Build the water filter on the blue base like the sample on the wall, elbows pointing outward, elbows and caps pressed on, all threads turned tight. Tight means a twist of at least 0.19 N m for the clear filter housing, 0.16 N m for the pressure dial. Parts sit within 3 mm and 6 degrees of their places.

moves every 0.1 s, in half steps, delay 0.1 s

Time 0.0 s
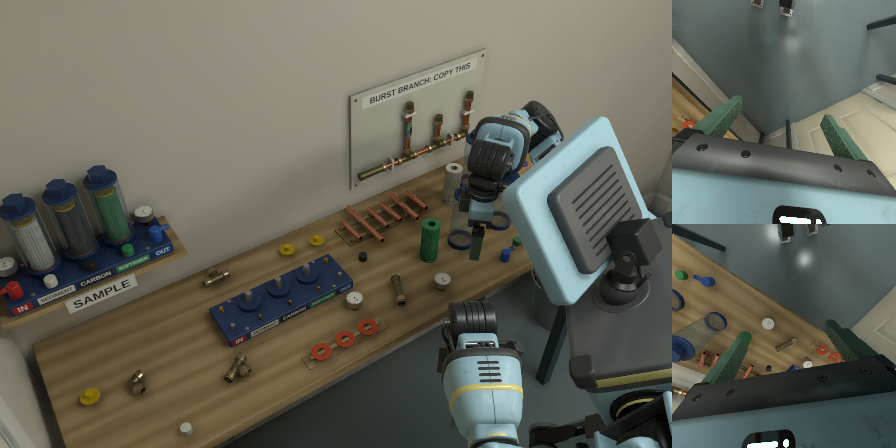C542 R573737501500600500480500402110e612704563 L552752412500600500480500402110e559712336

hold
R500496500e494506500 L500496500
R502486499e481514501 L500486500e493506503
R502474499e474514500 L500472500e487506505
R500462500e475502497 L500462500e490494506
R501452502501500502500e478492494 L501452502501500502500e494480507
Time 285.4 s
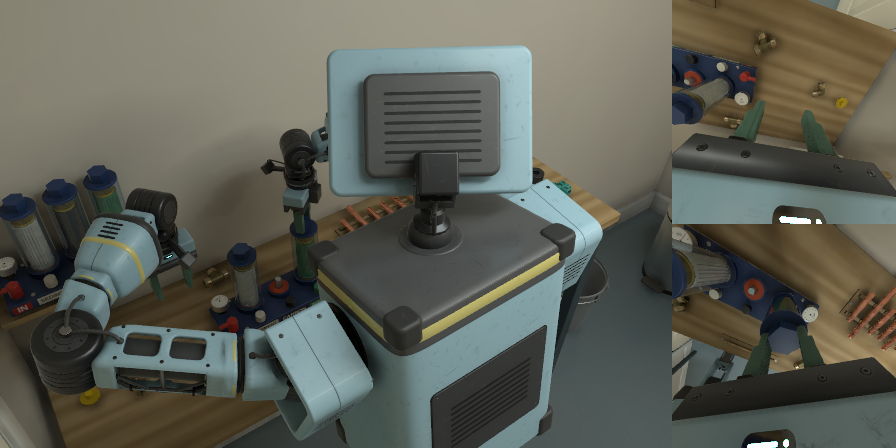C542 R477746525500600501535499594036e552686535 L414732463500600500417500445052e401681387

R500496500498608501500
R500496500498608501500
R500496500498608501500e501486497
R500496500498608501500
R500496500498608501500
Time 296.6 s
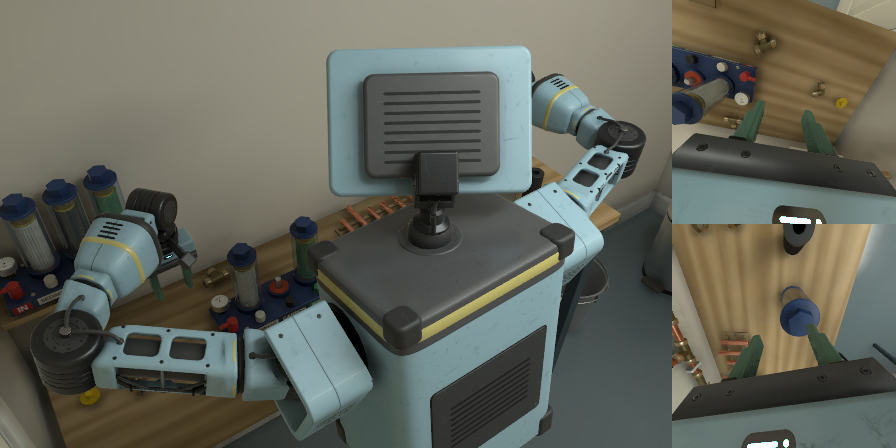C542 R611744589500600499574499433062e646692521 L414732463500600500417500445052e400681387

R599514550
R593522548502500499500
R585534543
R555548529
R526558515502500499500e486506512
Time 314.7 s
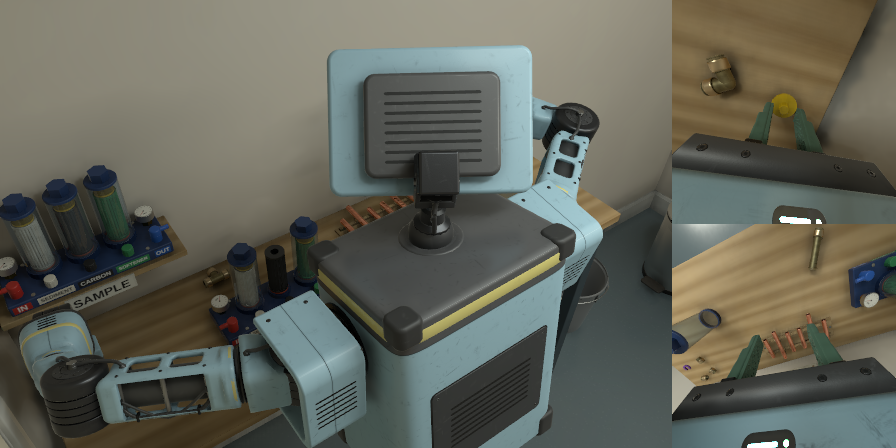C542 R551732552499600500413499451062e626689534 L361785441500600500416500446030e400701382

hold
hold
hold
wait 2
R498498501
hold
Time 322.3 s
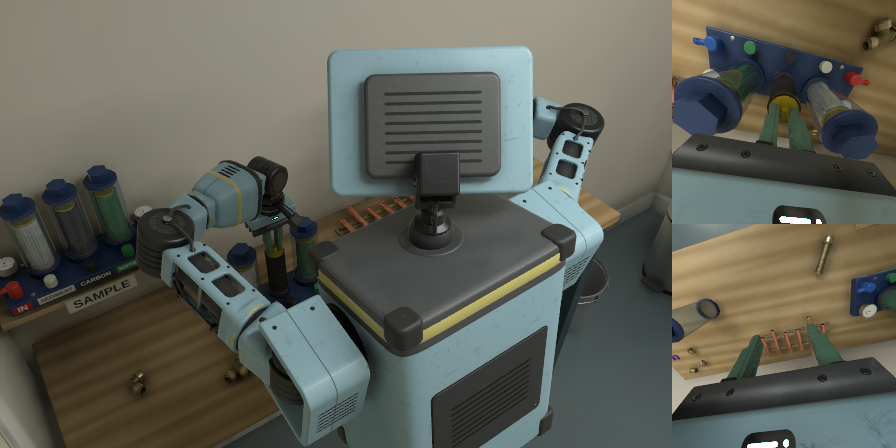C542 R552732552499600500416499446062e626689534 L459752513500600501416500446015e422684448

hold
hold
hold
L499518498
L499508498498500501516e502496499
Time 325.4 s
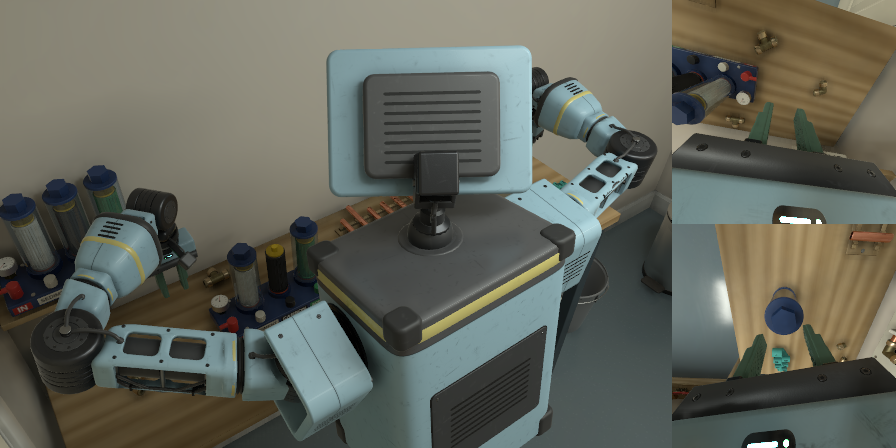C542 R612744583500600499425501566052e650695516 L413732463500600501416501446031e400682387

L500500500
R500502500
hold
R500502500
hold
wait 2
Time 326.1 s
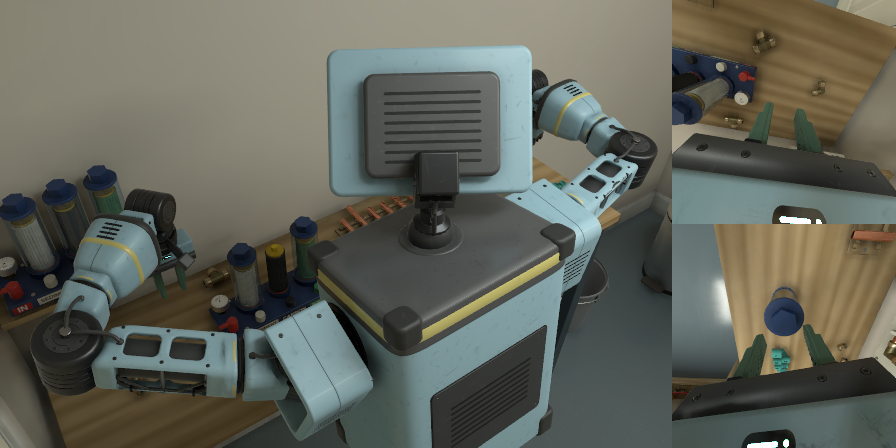C542 R613744583500600499425501566052e650695516 L413732463500600500416500446031e400682387

hold
R494508496502504499500
R488518492502508499500
R491530493
R495536498500504500500
R498536501
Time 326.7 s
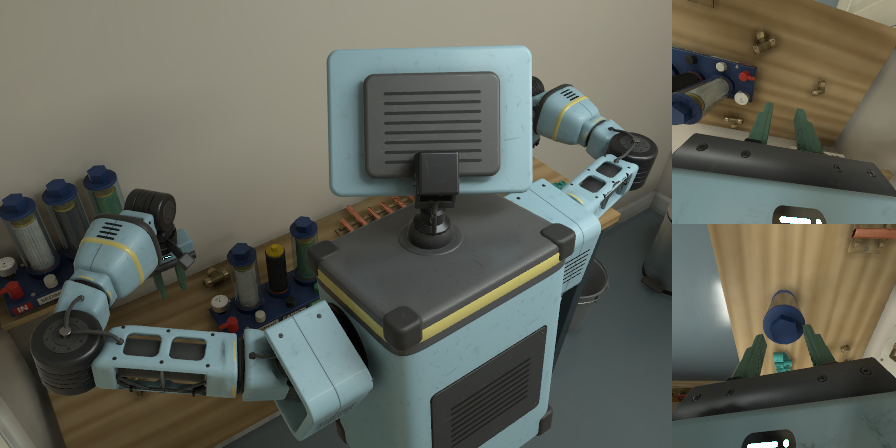C542 R611750582501600500428500569052e651696516 L413732463500600500416500446031e400682387

R500530500
R500518500
hold
hold
R500500500500500500460
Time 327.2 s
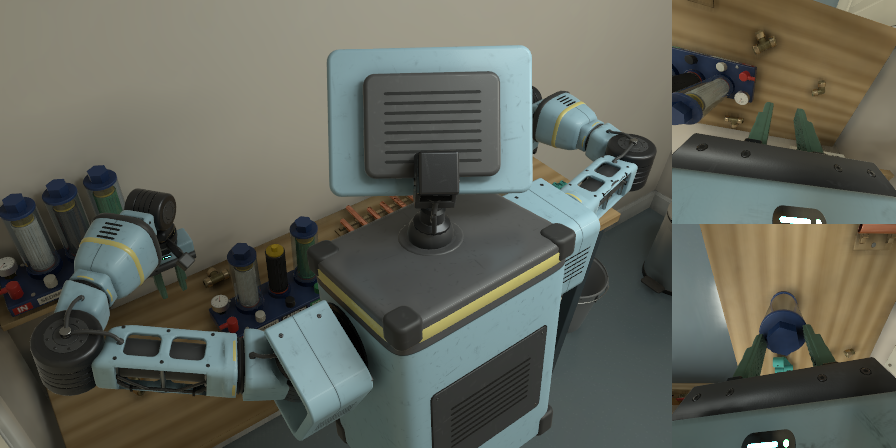C542 R611754582500600500428500569052e650696516 L413732463500600500416500446031e400682387

R500500500500500500460
R500500500500500500460
R500500500500500500490
R500500500500500500490
R500500500500500500490
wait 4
R499474498
R499446498501498502500
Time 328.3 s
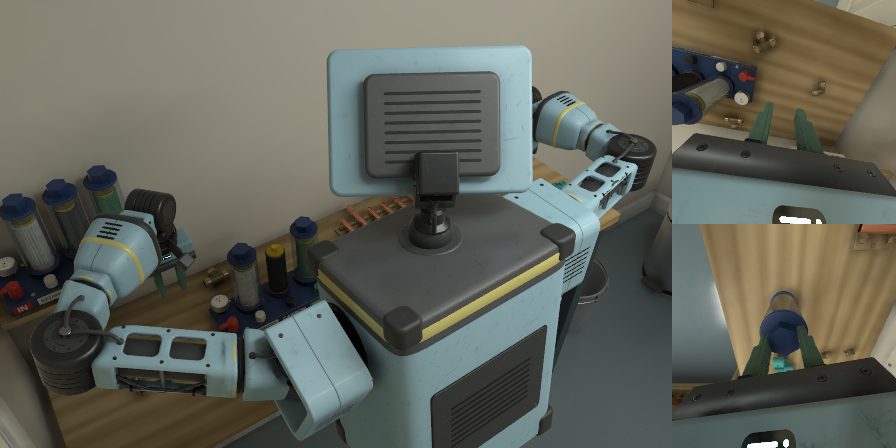C542 R611754581501600500428500569036e651696516 L413732463500600500416500446031e400682387

R497416499
R493400494500498500500
R480392489500492500500
R466398480500484500500
R448412468500476500500e482480518
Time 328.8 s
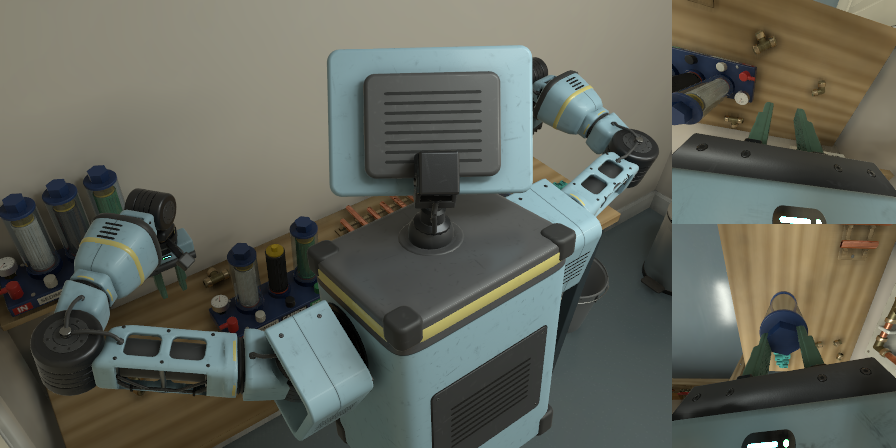C542 R608729580500600501425499566036e649693518 L413732463500600500416500446031e400682387

R431430459500470500500e480476519
R419450451500466500500
R411468446500462500500
R405476444500460500500
R405482444498458501500
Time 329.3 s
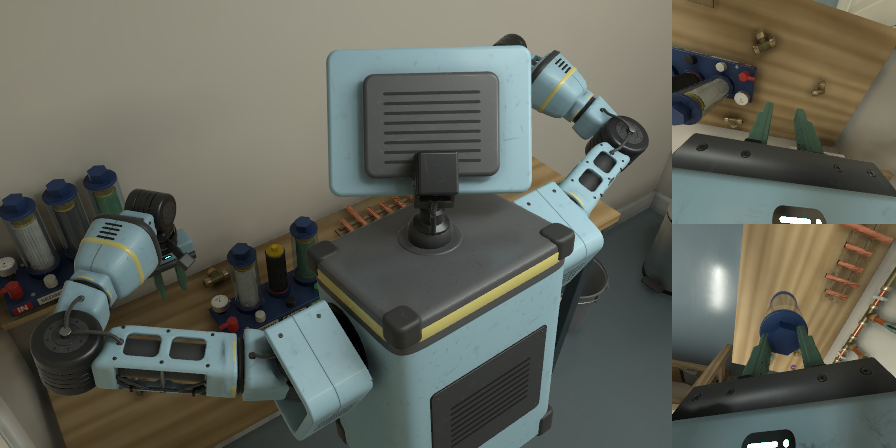C542 R587714568500600501408499540036e642688524 L413732463500600500416500446031e400682387

R405482442498458501500
R405482444500460500500
R405482444500460500500e444474532
R405482444498460501500e437470530
R405482442500460500500e434472529
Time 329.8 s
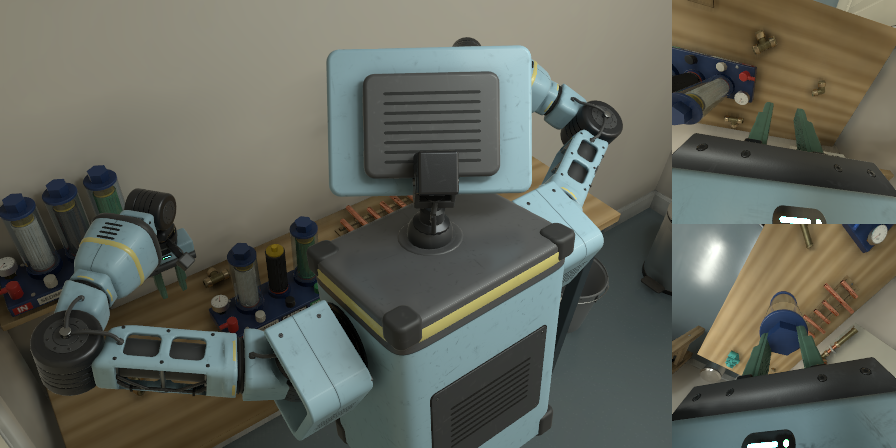C542 R564710554500600500400500506036e631684531 L413732463500600500416500446031e400682387

R405482442500458500500e428462525
R405484444500458500500e424458521
R405480444501460502500
R405480442499460503500e414462512
R405484444498460501500e411454504
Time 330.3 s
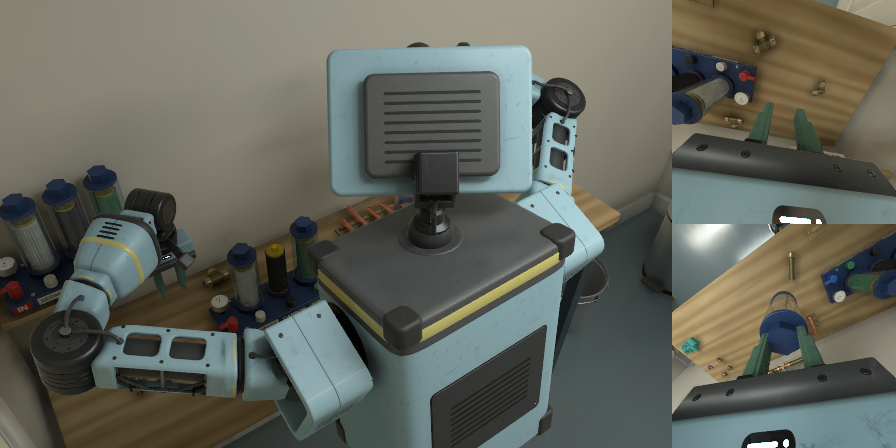C542 R535705537500600500407500464036e606672538 L413732463500600500416500446031e401681387

R405480444500460500500e405460500
R405482444500458500500e402476499
R405482444501458502500e402478493
R407482443501460502500e401480485
R405482444500460500500e398484479
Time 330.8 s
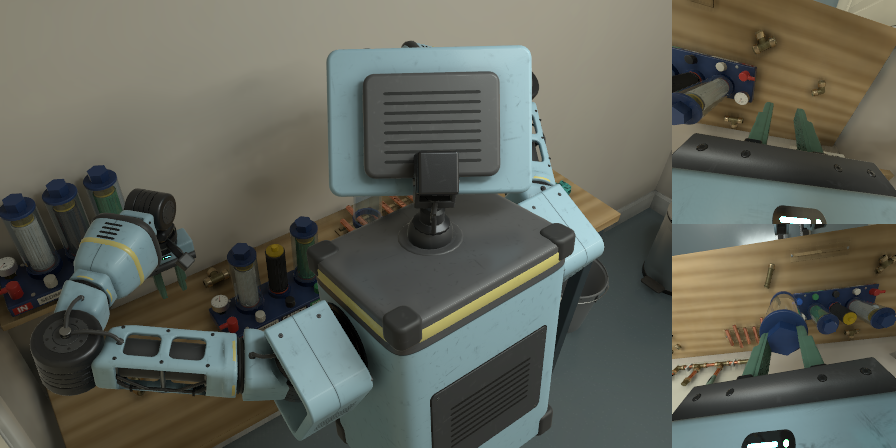C542 R509700522500600500427500431036e579664537 L413732463500600500416500446031e400682387

R402480447500458500500e399482470
R399484460500458500500e405474459
R395478472501458502500e408472449
R395480487501458502500e404488447
R394486500501460502500e404504445
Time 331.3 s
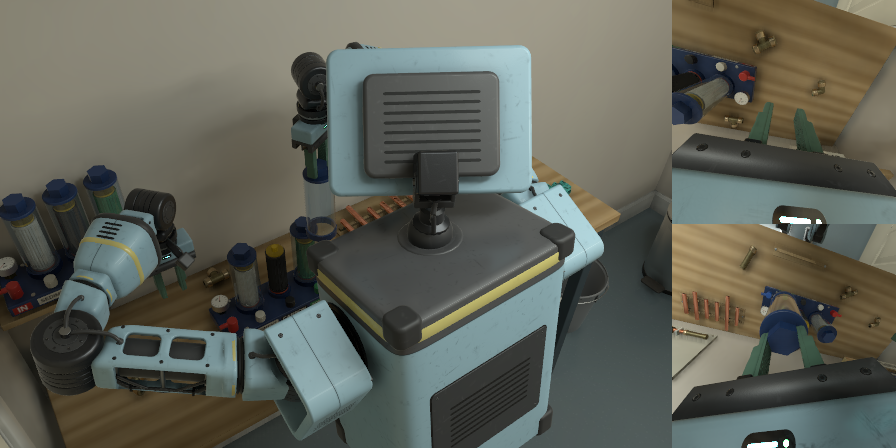C542 R482695511500600500460500409036e552659525 L413732463500600500416500446031e400682387

R399494507501466502500
R411510509501472502500
R443534508501482502500
R474552506500490500500
R494548507500494500500
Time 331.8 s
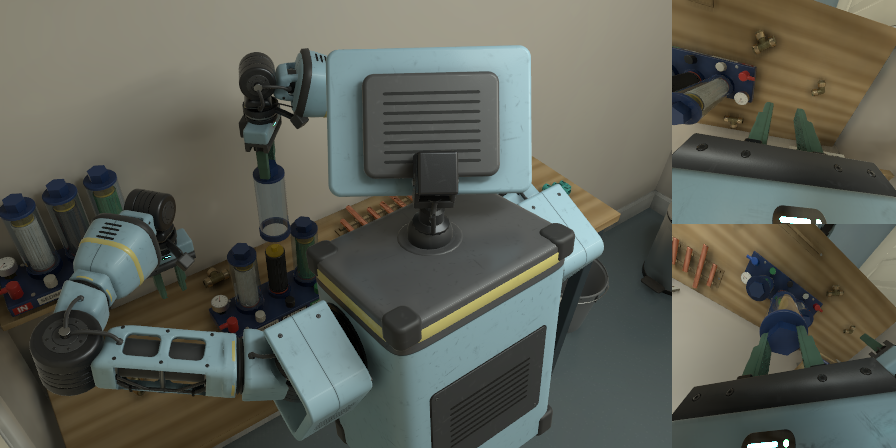C542 R460699512500600500485500401036e534664515 L413732463500600500416500446031e400682387

R500534504
R501518502500498500500
R500508500
R500502500
hold
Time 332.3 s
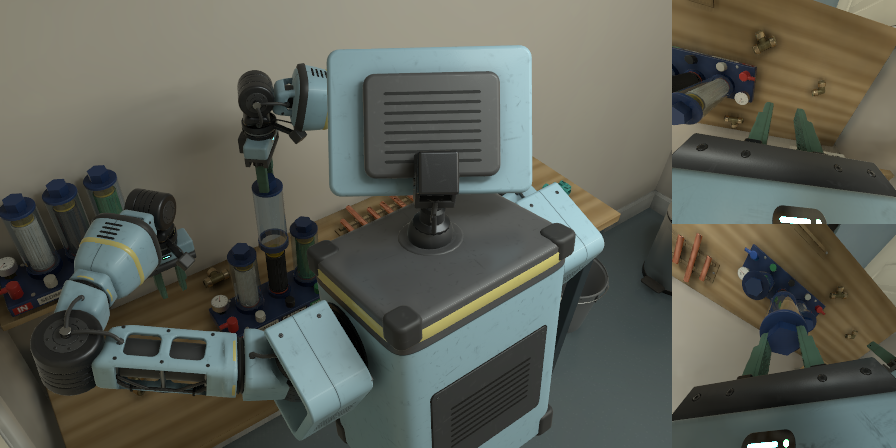C542 R459705513500600500488500401036e534667517 L413732463500600500416500446031e400682387

hold
hold
hold
R500504504
R497512508501500502500
R497528508
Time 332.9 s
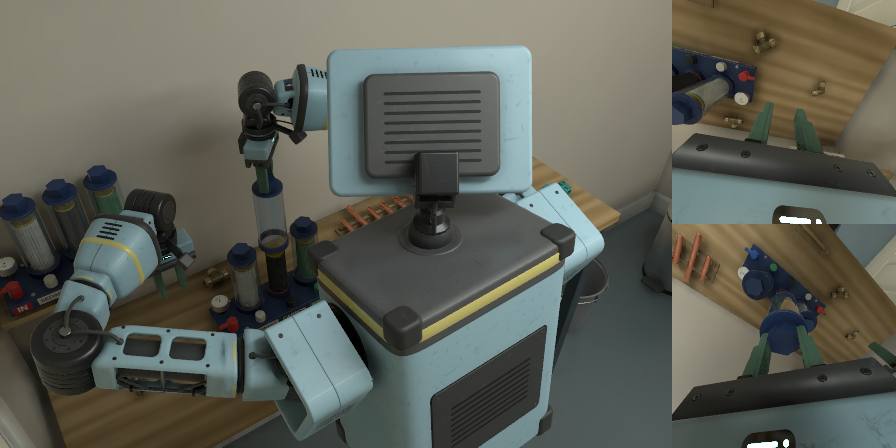C542 R459707514500600500487500401036e534668517 L413732463500600500416500446031e400682387

R499546503
R500568500
R500584500
R500590500
R500586500
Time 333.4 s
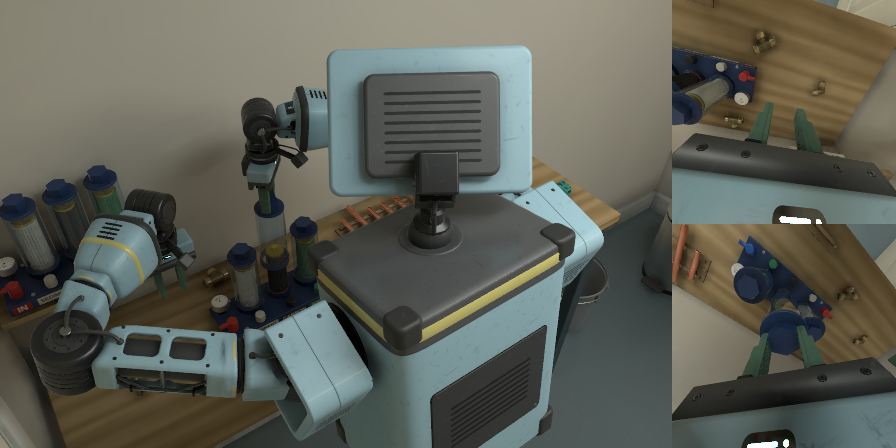C542 R459726514499600500488500401036e536677522 L413732463500600500416500446031e400682387

R500574500
R500560500e500522504
R500542500e499514503
R500526500
R500516500
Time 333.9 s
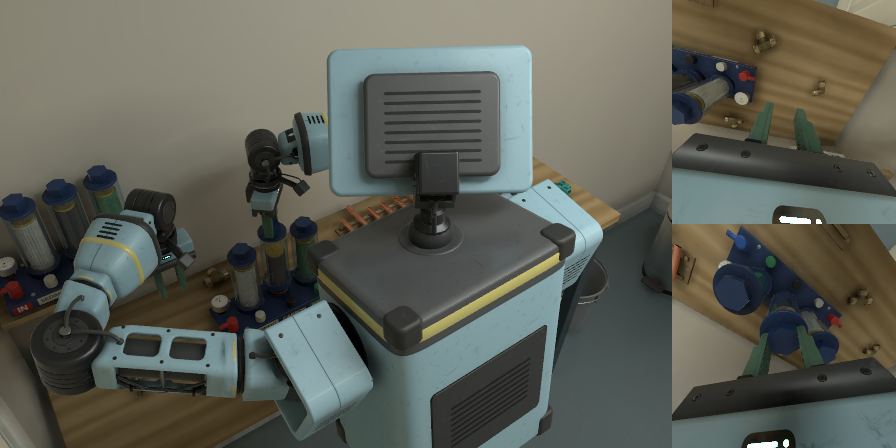C542 R459741514499600500488500401036e536684524 L413732463500600500416500446031e400682387

R500506500 L500500500
hold
hold
R500500500
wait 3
R504498498
R505500496
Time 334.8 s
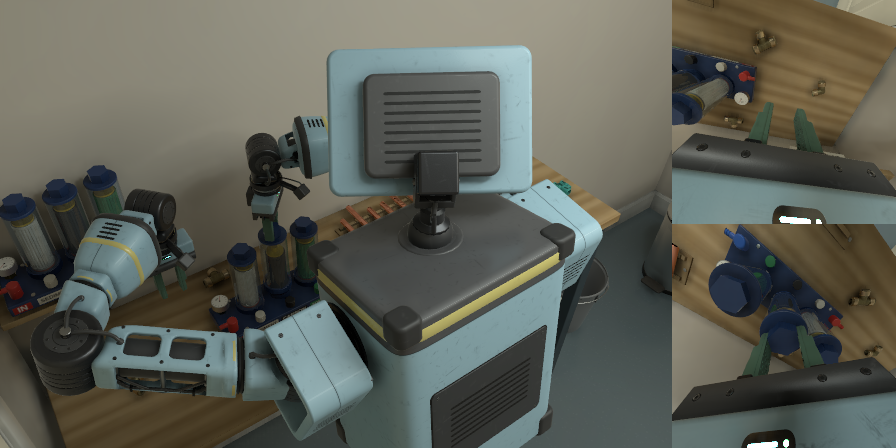C542 R459742514499600500488500401036e536684524 L413732463500600500416500446031e400682387

R504506498
R500514500
R500516500
R500512500
R501506502
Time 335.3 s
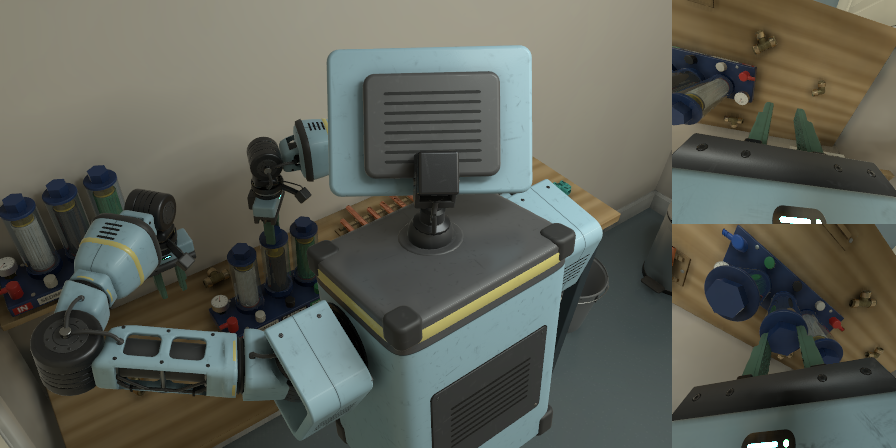C542 R459745514499600500488500401036e536686524 L413732463500600500416500446031e400682387

R503504503
hold
hold
R503504501
R502502499502508499500
R500502500501546497500
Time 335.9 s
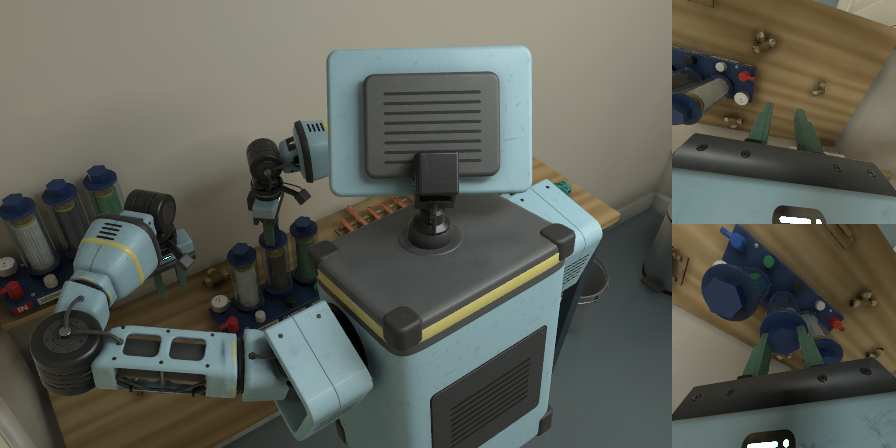C542 R459745514499600500487500401036e536686524 L413733463500600500416500446031e400682387

R500502500501586497500
R502502499501604497500
R502502499499608498500
R502502499499608498500
R502502499498610496500
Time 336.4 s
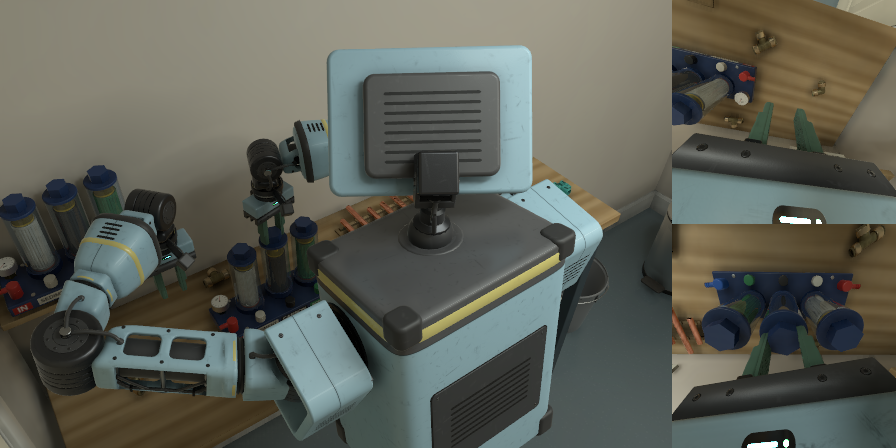C542 R459745514499600501418499442036e536684524 L413732463500600500416500446031e400682387

R500502500498610496500e495488493
R500502500497608497500
R499502498497608497500
R499500498497608499500
R499500498497608499500
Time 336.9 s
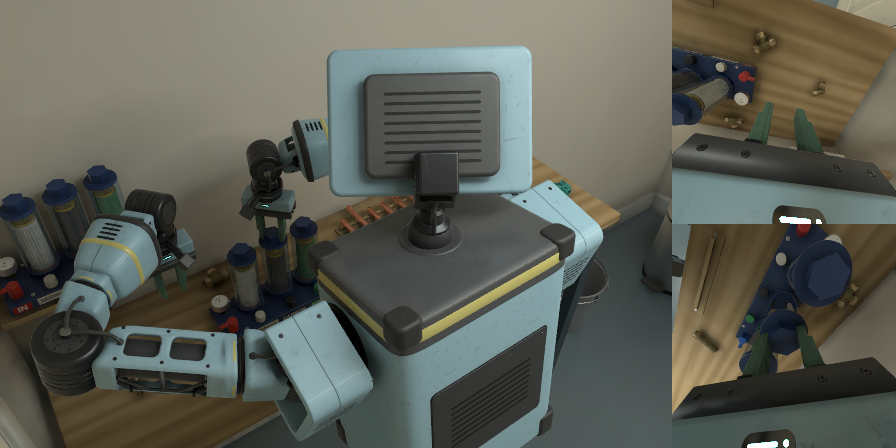C542 R459745514500600501404499530036e535682523 L414732463500600500416500446031e400682387

R499500498497608499500
R499500498496610500500
R499500498496610500500e498486494
R499500498496608500500
R497500499496608502500
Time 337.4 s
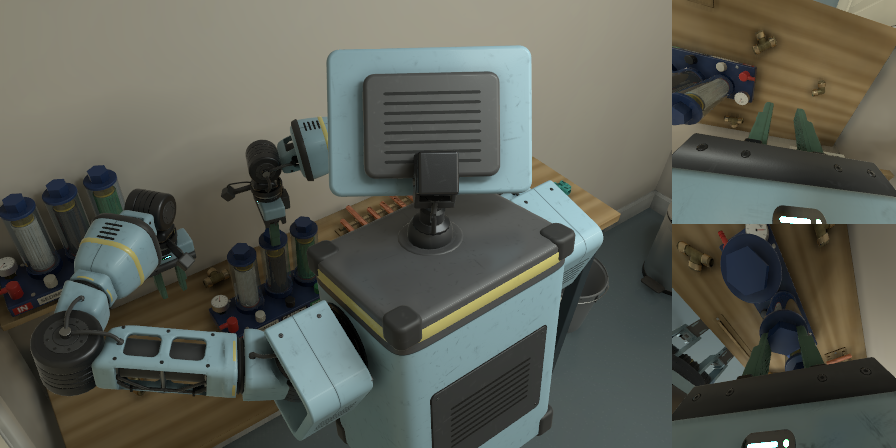C542 R460745514501600501485499599036e535678522 L413732463500600500416500446031e400682387

R497500499496608502500
R497498499496608502500
R497498499496608502500
R497498499496608502500
R497498499497608503500
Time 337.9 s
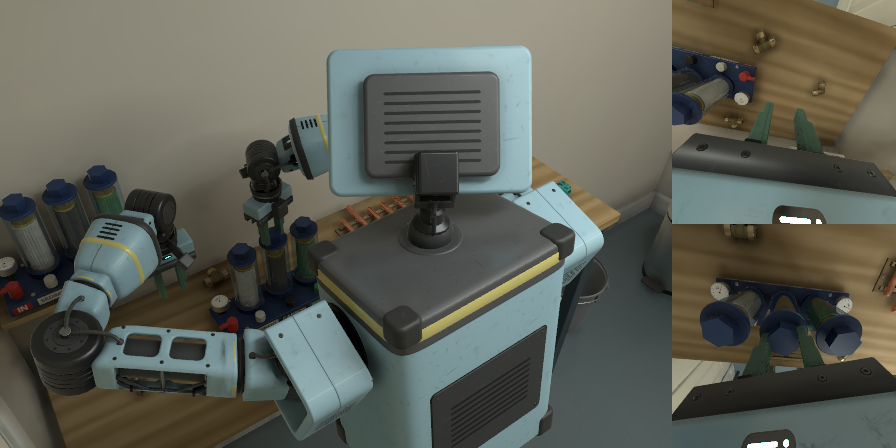C542 R460745514501600501576499565036e534675520 L413732463500600500416500446031e400682387

R497498499499608503500
R497498499499608503500e501478491
R498498501499608503500
R498498501499608503500
R498496501499608503500
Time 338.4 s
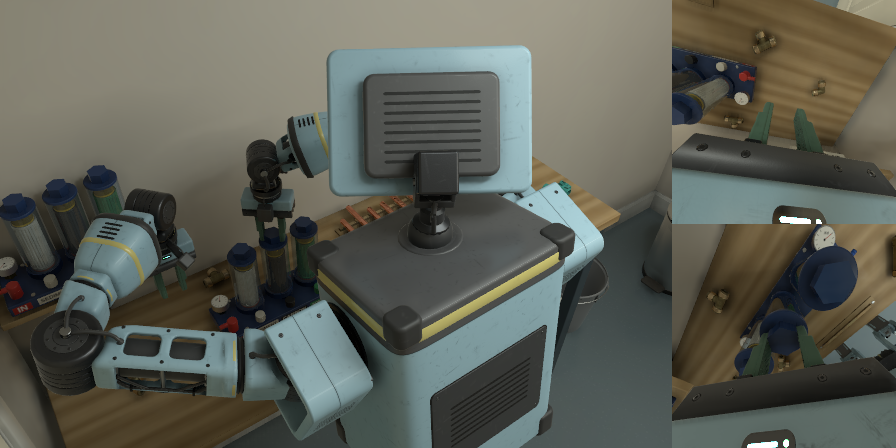C542 R460745514501600500598499480036e533671518 L413732463500600500416500446031e400682387

R497496499501610502500
R497496499501602502500
R497496499501562502500
R498496501501522502500
hold
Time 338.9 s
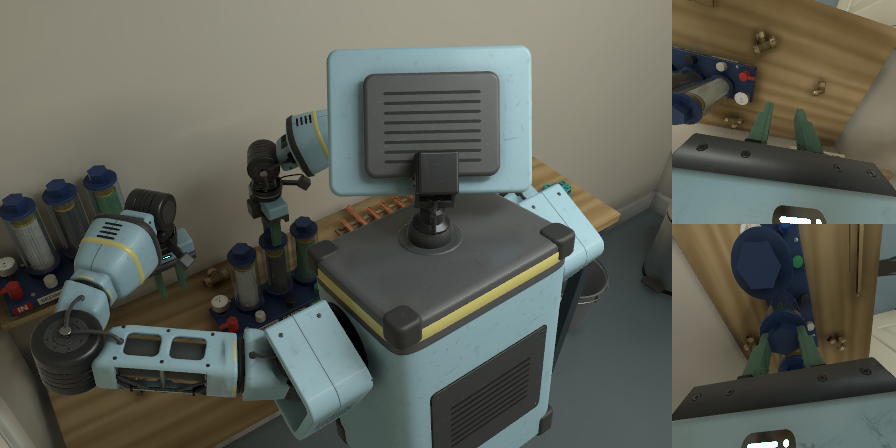C542 R459745514500600500547499412036e533667515 L413732463500600500416500446031e400682387

hold
R497496499501500502516
hold
hold
hold
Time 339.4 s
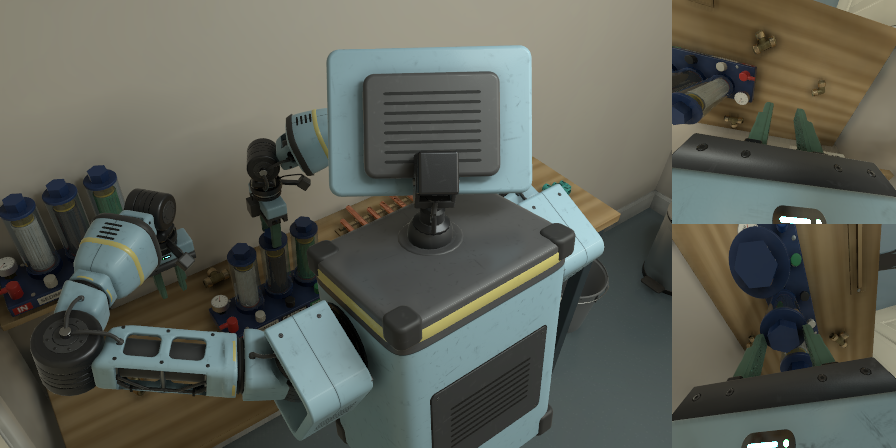C542 R459745513500600500546500411052e533666515 L413732463500600500416500446031e400682387

R503502501500474500500
R503502501500428500500
R500502500500394500500
R500502500500384500500
R501500502501384502500
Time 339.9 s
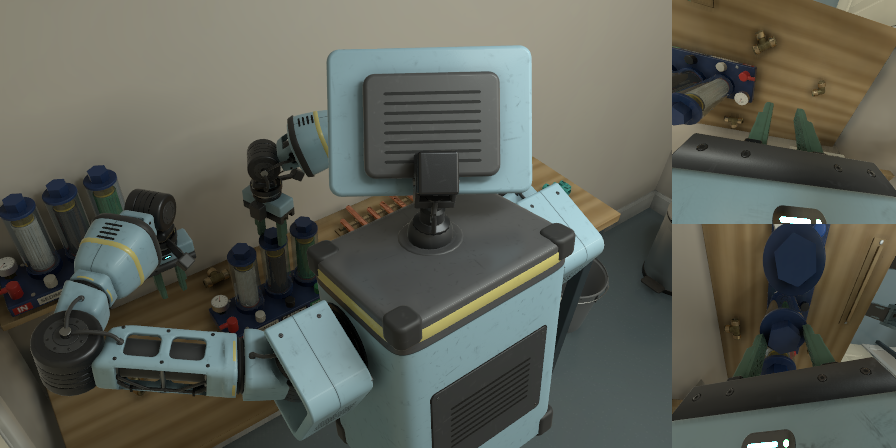C542 R459745513500600499592500460052e534670518 L413732463500600500416500446031e400682387

R501502502501384502500e504514509
R502502499501384502500
R500500500500384500500
R500500500502384499500
R500500500501384502500
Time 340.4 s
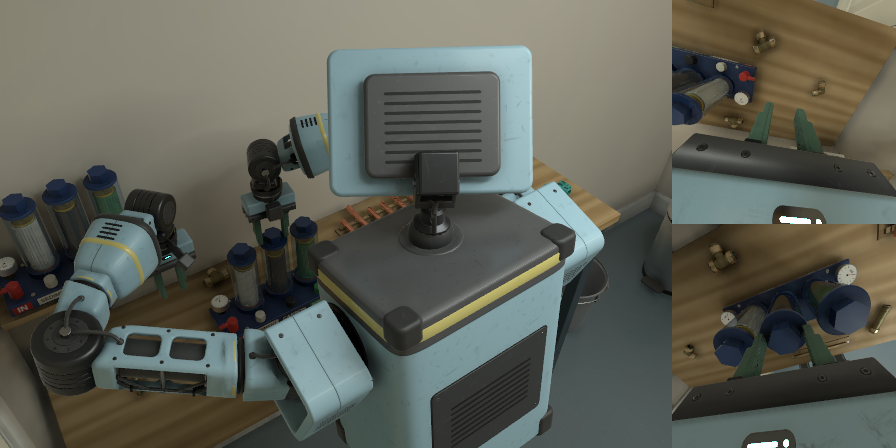C542 R459745514500600500578500562052e534675520 L413732463500600500416500446031e400682387

R500500500501382502500
R500502500500384500500
R500500500500384500500
R500502500500382500500
R500500500501384502500e502506504
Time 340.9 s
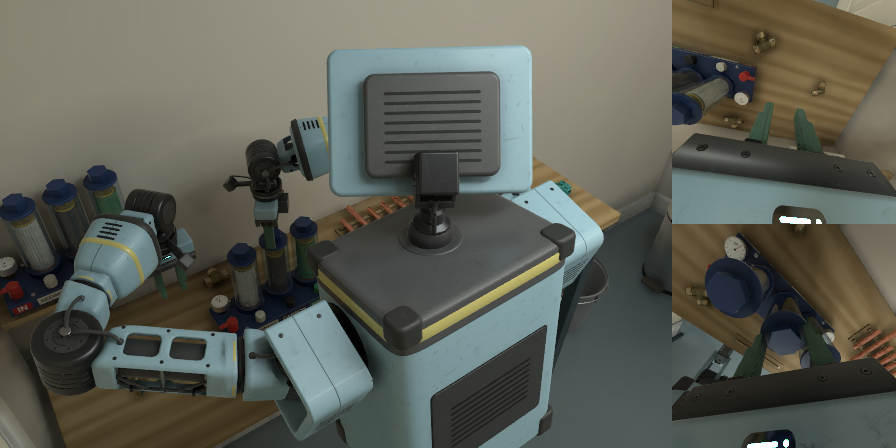C542 R459745514501600500480500598052e535680522 L413732463500600500416500446031e400682387

R502500499501384502500
R501500502500384500500
R501502502500384500500
R500502500500384500500
R500500500500382500500
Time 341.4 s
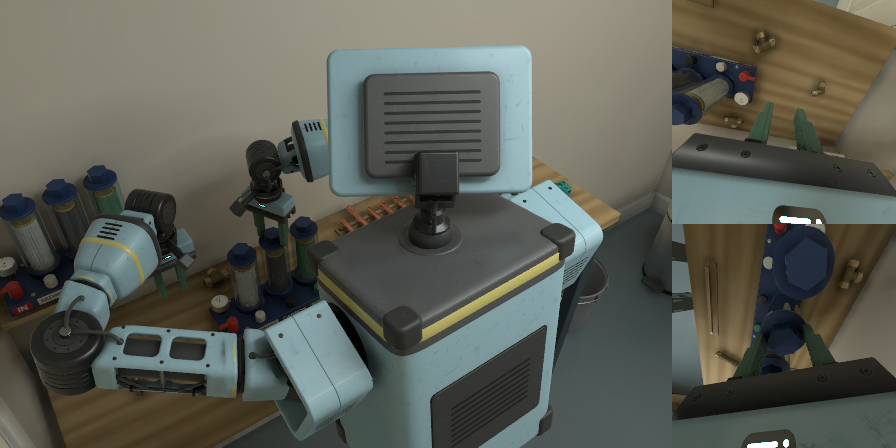C542 R459745514500600500404500528052e535683523 L413732463500600500416500446031e400682387

R500500500500382500500
R500500500501384502500
R500502500501384502500e501504502
R500500500500384500500
R500500500500410500500
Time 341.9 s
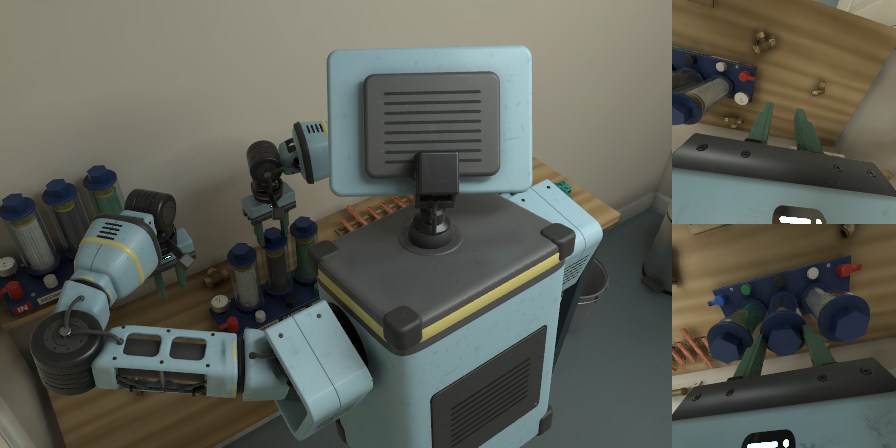C542 R459745514500600501431500428052e536685524 L413732463500600500416500446031e401681387

R499502498500456500500
hold
hold
hold
R500500500500500500478
hold
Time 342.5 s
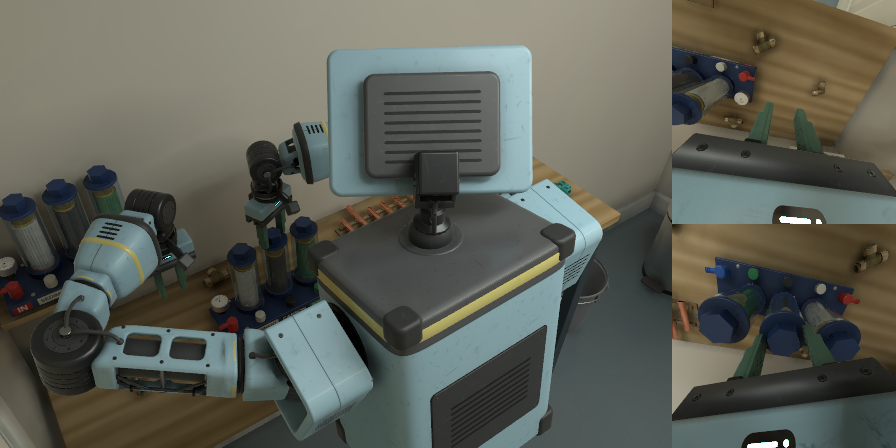C542 R459746513500600501446500416052e536686524 L413732463500600500416500446031e400682387

hold
R500500500
hold
hold
R500500500500524500500
R500500500500568500500
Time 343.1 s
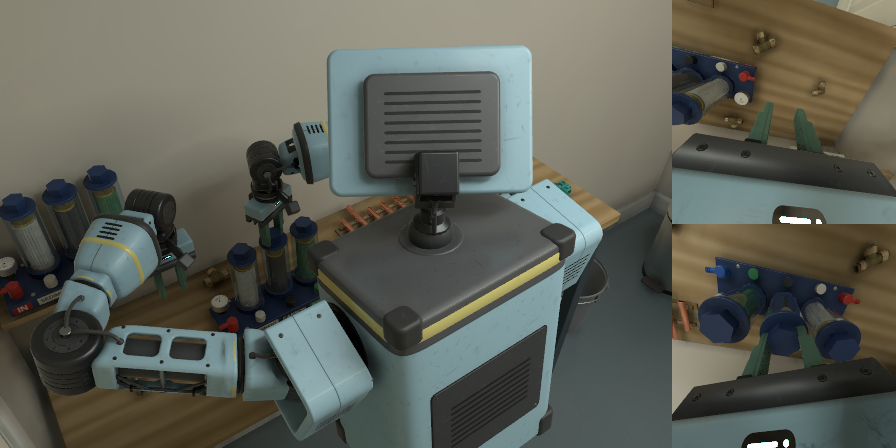C542 R459746514500600501445500417036e536686524 L413732463500600500416500446031e400682387

R500500500499596498500
R500500500499606498500
R500498500499608498500
R500498500499608498500e498486496
R500498500499608498500
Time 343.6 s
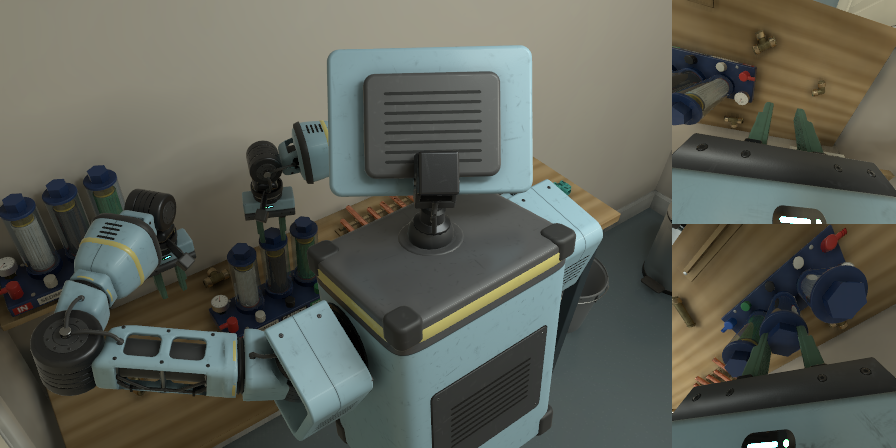C542 R459746514500600501400500503036e535683524 L413732463500600500416500446031e400682387

R500498500499608498500
R500498500499608498500
R500498500497608499500
R500498500497608499500
R500498500497606499500
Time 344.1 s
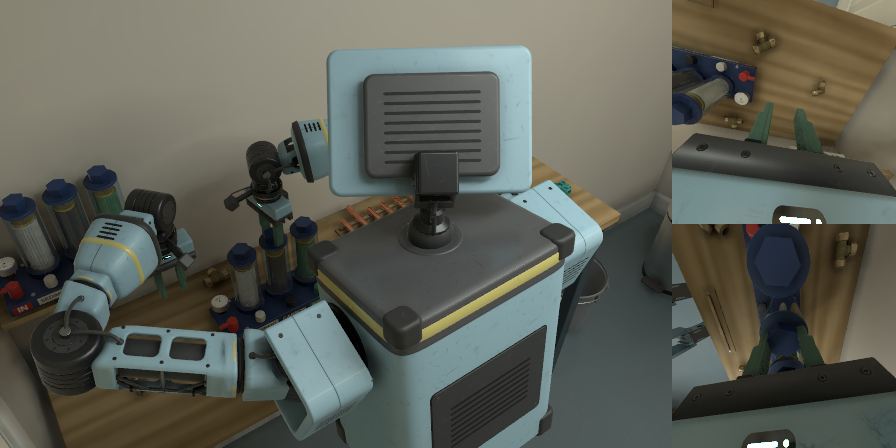C542 R459746514500600501449499586036e535681523 L413732463500600500416500446031e400682387

R500498500497608499500e500482494
R500496500498608501500
R500496500498608501500
R500496500498608501500
R499496498498608501500
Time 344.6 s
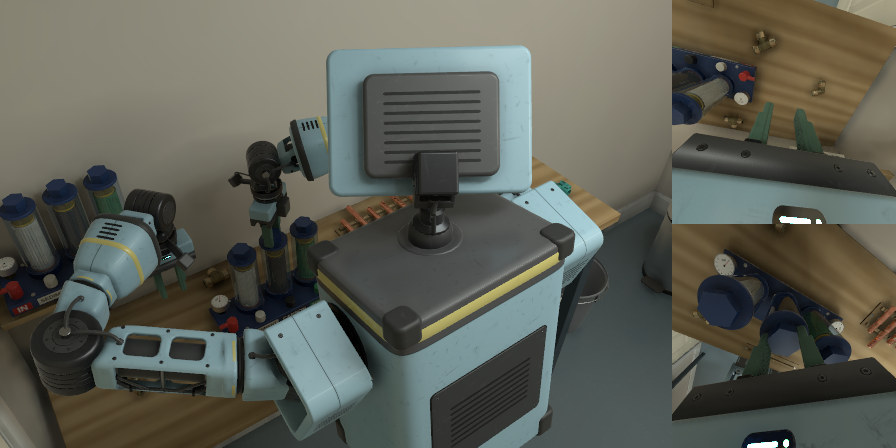C542 R459746514500600500545500589036e535677521 L413732463500600500416500446031e400682387

R499496498498608501500
R499496498498606501500
R499496498498606501500
R499496498500608500500
R497494499500608500500
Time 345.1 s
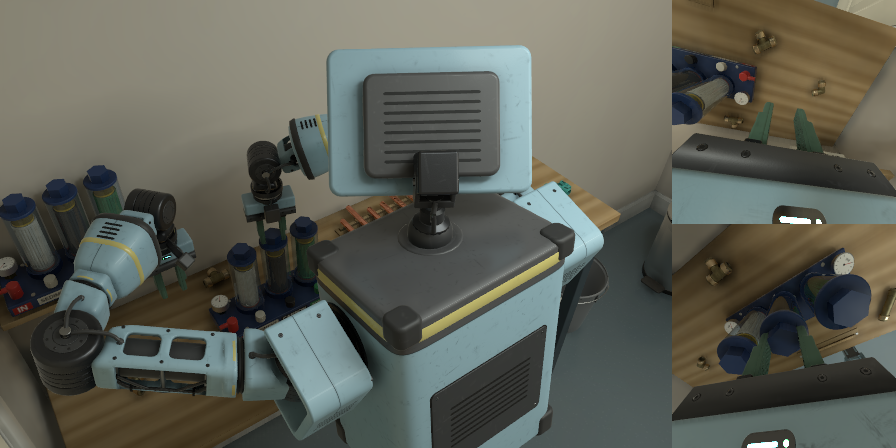C542 R459746514500600500600500510036e534673520 L413732463500600500416500446031e400682387

R497494499500608500500e496476486
R497494499498608501500
R497494499500608500500
R497494499500606500500
R497494499498584501500
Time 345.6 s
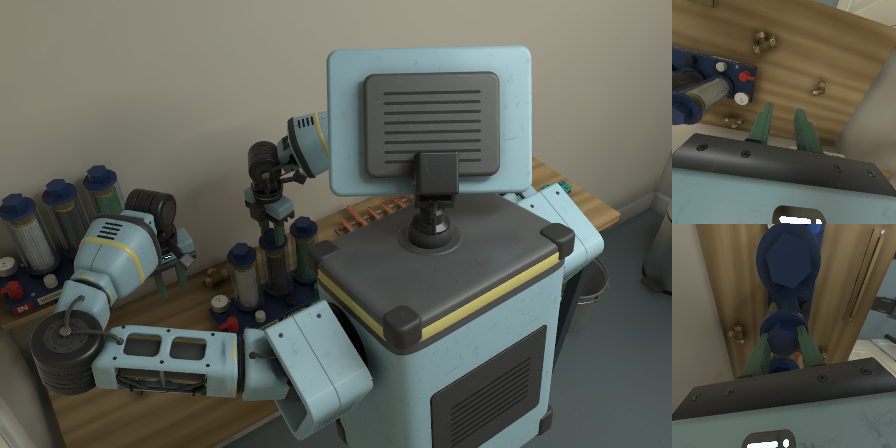C542 R460746514500600500562500421036e533668516 L414732463500600500416500446031e400682387

R497494499498542501500
hold
hold
R497494499498500501516
hold
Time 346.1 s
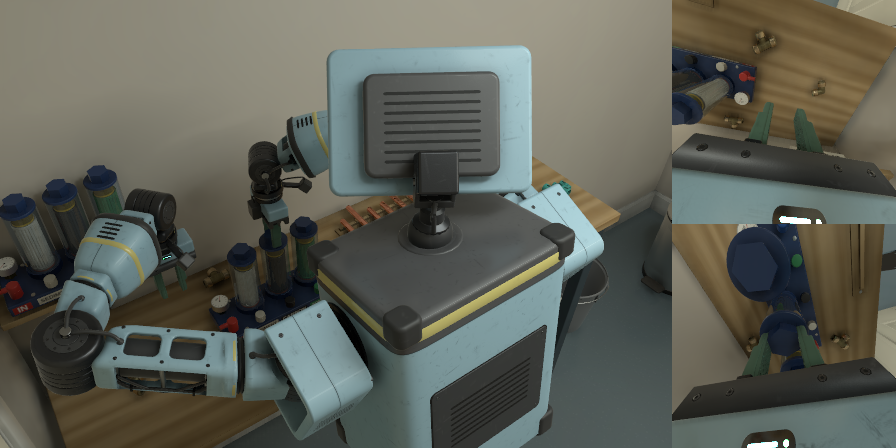C542 R460746514500600500546501411037e533667516 L413732463500600500416500446031e400682387

hold
R502502499499498498500
R500502500500490500500
R500500500500450500500
R502500499500408500500
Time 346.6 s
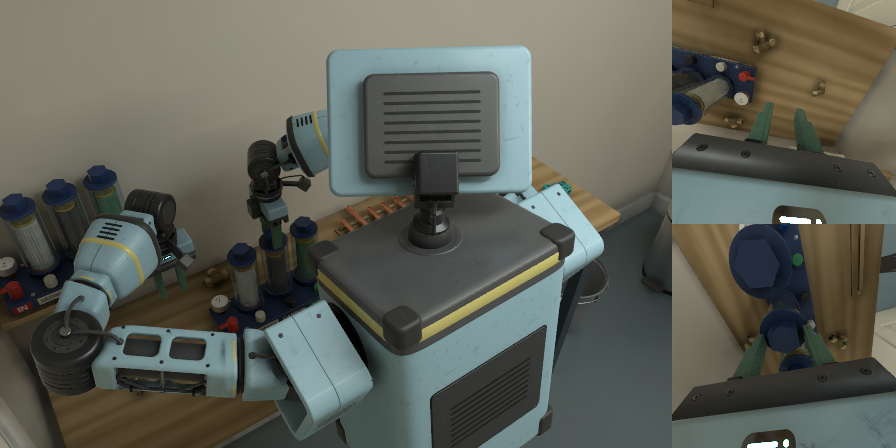C542 R459746513499600500559500419052e533668516 L413732463500600500416500446031e400682387

R503502501500388500500
R501500502501384502500
R500500500503384501500
R500500500502384499500e500514504
R500502500500384500500
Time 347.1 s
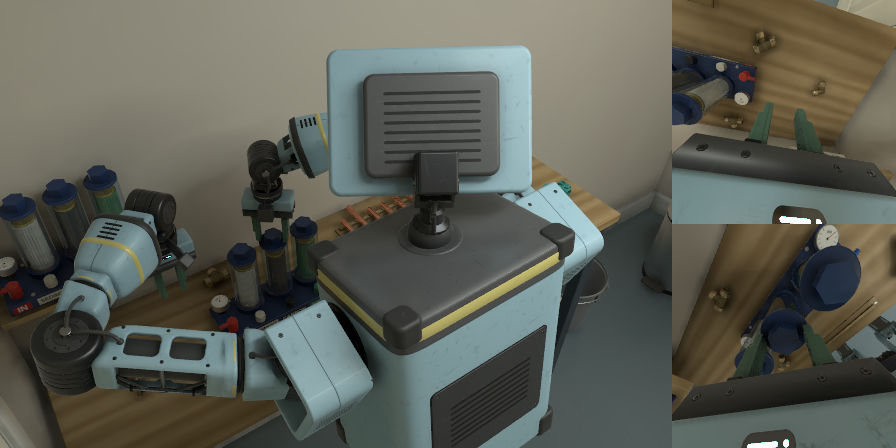C542 R459746514500600500599500513052e534673519 L413732463500600500416500446031e400682387

R500500500500384500500
R503502501500384500500
R500500500501382502500
R500500500501384502500
R500500500500384500500
